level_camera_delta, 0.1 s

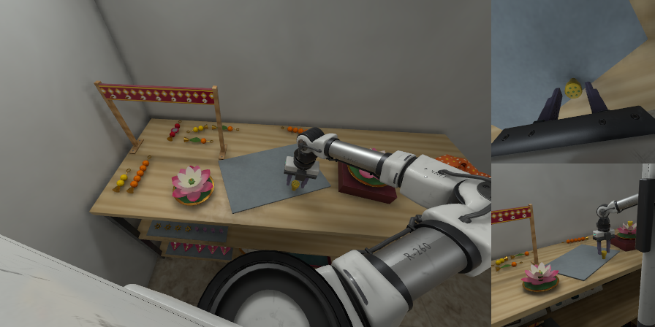R 194 610 413, 0 100 -1, 97 0 -23, 44. Base. Camera 661, 0 77 64, 100 0 0

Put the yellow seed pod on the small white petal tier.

R501507500500500500500
